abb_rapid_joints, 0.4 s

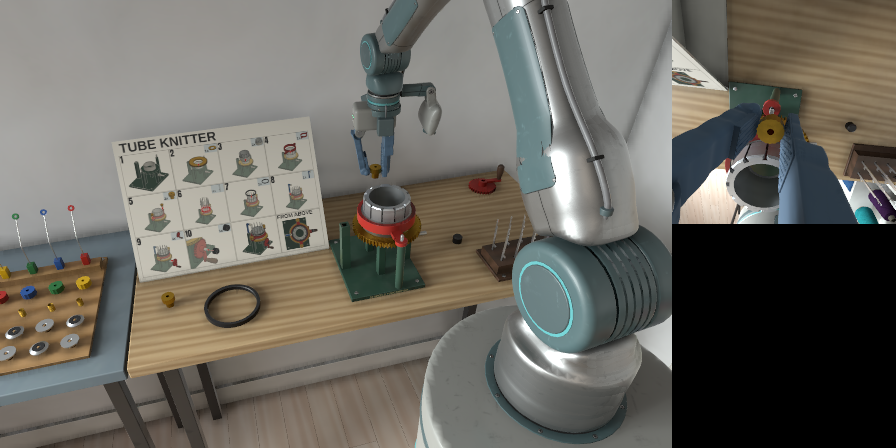R joints -22 33 100 0 47 -164, 551 207 187, 0 0 -100, 11 -99 0, 25. Torso joints 187. Base. Camera -371 258 727, 80 4 -60, 4 -100 -3
MoveAbsJ [-21.6,33.0,99.6,-0.1,47.1,-164.4], vmax, fine, tool0;
g_MoveTo 24.9;
Set_torso [187.3];
Set_base [0.0,0.0,0.0];

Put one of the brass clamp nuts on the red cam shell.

MoveAbsJ [-22.1,33.3,99.0,0.3,47.8,-164.9], vmax, fine, tool0;
g_MoveTo 0.0;
